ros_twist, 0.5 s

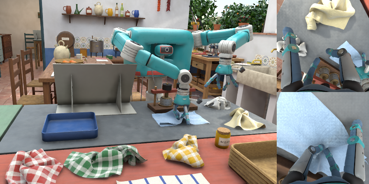R 486 -55 14, 0 0 -100, -8 -100 0, 0, tips 0 -4 124, 89 0 115, 0 9 124, -89 0 114. L 478 181 161, 0 1 -100, 100 -8 0, 26, tips 0 20 123, 90 0 114, 0 -20 123, -96 0 108. Base. Camera 1489 -644 452, -91 32 -26, 32 95 4

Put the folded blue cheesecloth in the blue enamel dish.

right_twist: {linear: {x: 0.002, y: -0.002, z: 0.036}, angular: {x: 0.00, y: 0.00, z: 0.00}}
right_gripper: {position: 0.000}
right_thumb: {thumb_x: 0.000, thumb_y: 0.000, thumb_z: 0.000}
right_index: {index_x: -0.003, index_y: 0.000, index_z: 0.001}
right_middle: {middle_x: 0.000, middle_y: 0.000, middle_z: 0.000}
right_ring: {ring_x: 0.012, ring_y: 0.000, ring_z: 0.007}
left_twist: {linear: {x: 0.000, y: 0.000, z: 0.000}, angular: {x: 0.00, y: 0.00, z: 0.00}}
left_gripper: {position: 0.026}
left_thumb: {thumb_x: 0.000, thumb_y: 0.000, thumb_z: 0.000}
left_index: {index_x: 0.000, index_y: 0.000, index_z: 0.000}
left_middle: {middle_x: 0.000, middle_y: 0.000, middle_z: 0.000}
left_ring: {ring_x: 0.000, ring_y: 0.000, ring_z: 0.000}
cmd_vel: {linear: {x: 0.000, y: 0.000}, angular: {z: 0.000}}
